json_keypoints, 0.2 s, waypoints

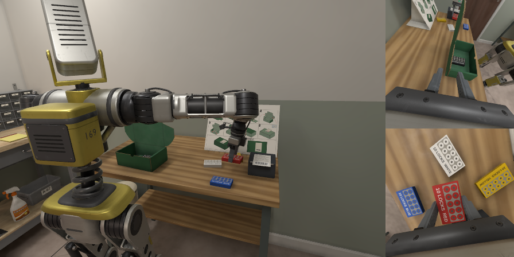R 382 -474 75, 5 17 -98, 97 -25 0, 54. L 530 203 210, -18 -79 -59, -97 22 1, 34. Base. Camera -550 -502 519, 93 22 -30, 22 -98 -5
{"right": {"points": [376.3, -493.8, 192.9, 346.2, -464.5, 74.5, 418.0, -483.3, 74.9]}, "left": {"points": [551.8, 297.5, 280.8, 503.3, 209.2, 210.3, 556.0, 197.2, 209.8]}, "base": [0.0, 0.0, 0.000]}

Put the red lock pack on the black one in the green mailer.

{"right": {"points": [371.2, -461.2, 218.9, 345.7, -429.6, 100.8, 410.4, -453.4, 100.6]}, "left": {"points": [552.2, 297.1, 280.6, 503.7, 208.8, 210.0, 556.4, 196.8, 209.5]}}
